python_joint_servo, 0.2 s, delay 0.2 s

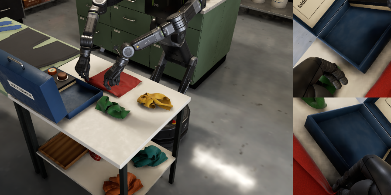R joints 79 18 -108 48 88 -38 15, 641 -142 34, -13 -4 -99, 93 34 -14, 0, tips 14 48 123, 24 51 126, 5 37 120, -10 44 55, -22 42 51. L joints 87 12 -117 51 92 -37 25, 652 81 86, -9 3 -100, -93 34 10, 36, tips 15 -21 124, 24 -72 125, 6 -72 125, -10 -40 66, -21 -40 59. Torso joints 352. Base. Camera 1643 998 1044, -65 -45 -61, -59 81 3
right.servo_j([1.373, 0.316, -1.883, 0.837, 1.541, -0.661, 0.266])
right.gripper.move(0.000)
right.move_thumb(0.014, 0.048, 0.123)
right.move_index(0.024, 0.051, 0.126)
right.move_middle(0.005, 0.037, 0.120)
right.move_ring(-0.010, 0.044, 0.055)
right.move_little(-0.022, 0.042, 0.051)
left.servo_j([1.526, 0.207, -2.047, 0.882, 1.608, -0.645, 0.435])
left.gripper.move(0.036)
left.move_thumb(0.015, -0.021, 0.124)
left.move_index(0.024, -0.072, 0.125)
left.move_middle(0.006, -0.072, 0.125)
left.move_ring(-0.010, -0.040, 0.066)
left.move_little(-0.021, -0.040, 0.059)
torso.move(0.352)
base.move(0.000, 0.000, 0.000)

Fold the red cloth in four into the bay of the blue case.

right.servo_j([1.374, 0.316, -1.883, 0.839, 1.540, -0.661, 0.267])
right.move_thumb(0.017, 0.063, 0.116)
right.move_index(0.020, 0.038, 0.121)
right.move_middle(0.005, 0.039, 0.121)
right.move_little(-0.021, 0.042, 0.051)
left.servo_j([1.529, 0.217, -2.041, 0.899, 1.588, -0.638, 0.451])
left.move_middle(0.006, -0.073, 0.125)
left.move_ring(-0.010, -0.040, 0.065)
torso.move(0.351)
